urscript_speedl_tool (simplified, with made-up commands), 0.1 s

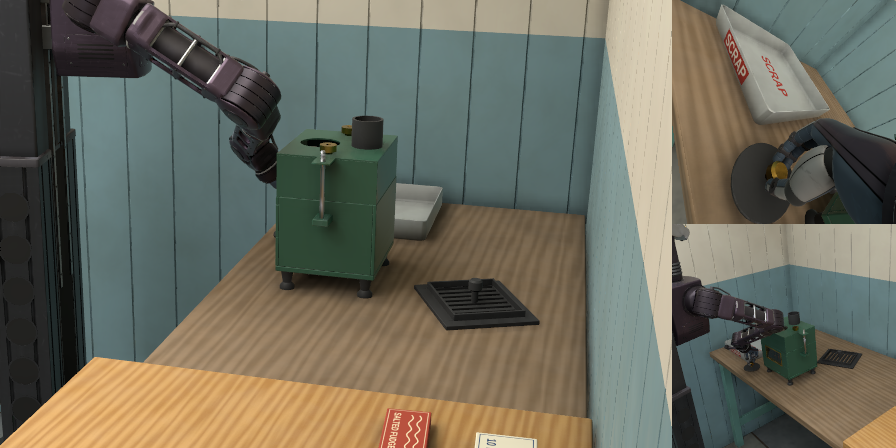R -68 641 2033, 2 100 -3, 94 -1 34, 16, tips 13 25 105, 20 53 105, 6 53 106, -9 36 47, -18 35 43. Base. Camera 683, 1 30 95, 100 -3 0

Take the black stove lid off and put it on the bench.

speedl(in_tool([0.008, -0.002, 0.010, 0.00, 0.00, 0.00]), a=5)
rq_move(252)
set_thumb([0.000, 0.000, 0.000])
set_index([0.000, 0.000, 0.000])
set_middle([0.000, 0.000, 0.000])
set_ring([0.000, 0.000, 0.000])
set_little([0.000, 0.000, 0.000])
set_base([0.000, 0.000, 0.00])
